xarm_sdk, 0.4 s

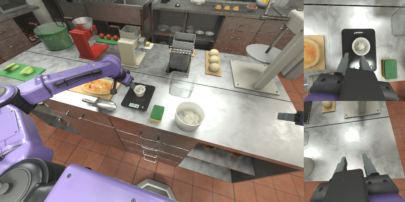R 524 -439 188, 61 5 -79, 9 -100 0, 50. L 575 287 119, 42 -11 -90, -22 -98 1, 36. Camera 123 22 614, 60 18 -78, 28 -96 0
right.set_servo_cartesian([524.2, -439.4, 188.2, 179.9, -38.0, 5.3])
right.set_gripper_position(448)
left.set_servo_cartesian([574.7, 286.6, 119.0, 179.1, -25.6, -12.1])
left.set_gripper_position(325)

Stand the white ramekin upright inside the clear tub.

right.set_servo_cartesian([524.2, -439.1, 187.8, 179.9, -38.0, 5.3])
left.set_servo_cartesian([596.9, 250.3, 117.8, 179.8, -27.7, -0.2])
